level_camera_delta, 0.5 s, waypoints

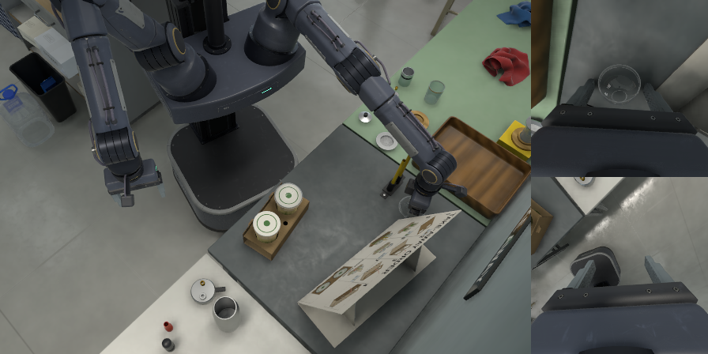R -293 1011 519, 0 100 0, -97 0 -26, 90. L 441 1225 600, 0 100 0, -39 0 -92, 90. Base. Camera 1911, 1 87 49, 100 -1 0

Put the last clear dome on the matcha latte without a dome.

R500500500 L500500500500500500487 B500500500
